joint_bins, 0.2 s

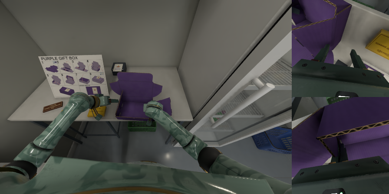R joints 25 3 -51 90 18 -92 79, 479 -5 895, 60 3 -80, -3 100 1, 2. L joints 3 37 -10 115 63 -74 52, 455 260 951, 57 -33 -75, -2 91 -41, 67. Torso joints 436. Base. Head 5 52. Camera 111 7 1467, 62 6 -78, 9 -100 0

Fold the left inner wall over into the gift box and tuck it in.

128 128 128 128 128 128 128 9 123 111 120 133 91 134 133 160 128 128 128 128 128 128
